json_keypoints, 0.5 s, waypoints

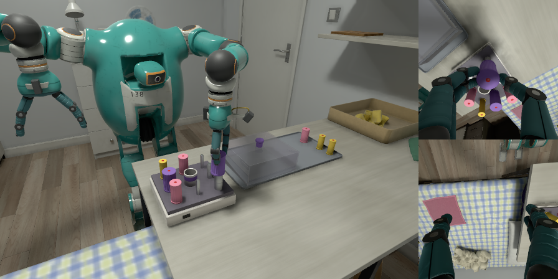R 377 -311 1034, 0 0 -100, 0 100 0, 126, tips 0 -75 146, 12 74 147, -12 74 147. L 595 81 965, 0 0 -100, 79 -62 1, 32, tips 0 26 145, 12 -23 146, -12 -24 146. Base. Camera 1099 -186 1310, -80 38 -46, 43 91 0
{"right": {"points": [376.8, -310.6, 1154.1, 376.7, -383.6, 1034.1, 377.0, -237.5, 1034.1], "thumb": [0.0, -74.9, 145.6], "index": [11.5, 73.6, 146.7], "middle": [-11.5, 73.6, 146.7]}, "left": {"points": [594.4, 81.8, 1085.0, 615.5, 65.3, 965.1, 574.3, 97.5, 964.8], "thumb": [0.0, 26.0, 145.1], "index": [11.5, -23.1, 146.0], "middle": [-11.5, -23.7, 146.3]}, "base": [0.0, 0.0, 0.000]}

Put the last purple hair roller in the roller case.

{"right": {"points": [376.8, -310.7, 1154.4, 376.7, -383.6, 1034.3, 377.0, -237.5, 1034.4]}, "left": {"points": [593.2, 83.4, 1069.4, 609.1, 71.6, 949.4, 578.5, 95.5, 949.3], "thumb": [0.0, 15.9, 142.2], "index": [11.5, -15.4, 143.9], "middle": [-11.5, -14.9, 143.5]}, "base": [0.3, -0.1, 0.000]}
